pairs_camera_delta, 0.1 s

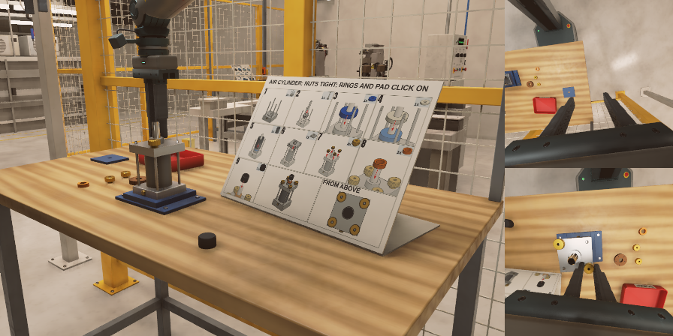R -211 -81 962, 1 97 24, -63 -19 76, 23. L -642 -473 1270, 1 97 24, -79 -14 60, 70. Base. Camera 1140, -1 -97 -24

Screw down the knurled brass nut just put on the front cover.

R: position x=+0 y=+0 z=-1 rotation rx=+0.2 ry=+36.4 rz=+9.1 grip=-23 | L: position x=+0 y=+0 z=+0 | base forward=+0 left=+0 turn_left=+0.0
